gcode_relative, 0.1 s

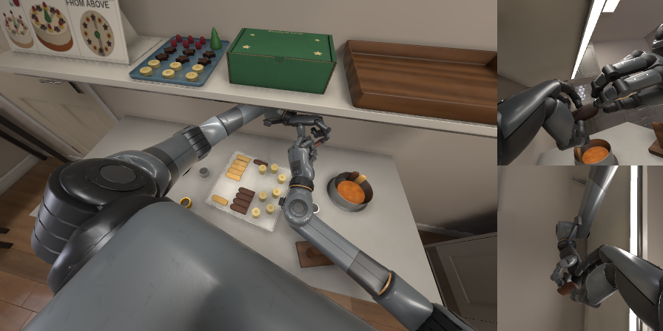R 514 36 240, 94 -27 -22, 35 76 55, 27, tips 17 25 124, 25 68 124, 6 69 124, -13 40 66. L 568 15 223, -35 -76 -55, -21 64 -74, 12, tips 17 -26 107, 26 -65 109, 6 -44 70, -13 -41 63. Base. Head 30 56. Camera 112 36 659, 48 28 -83, 50 -87 0

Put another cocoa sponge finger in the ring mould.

T1 G91 G1 X3.1 Y-0.6 Z-1.2 A0.7 B-0.2 C0.0 S22.9
T1 M100 (thumb) -0.1 3.9 -0.1
T1 M100 (index) -0.3 -2.0 0.0
T1 M100 (middle) 0.0 -2.0 0.0
T2 G91 G1 X0.0 Y0.0 Z0.0 A0.0 B0.0 C0.0 S10.8
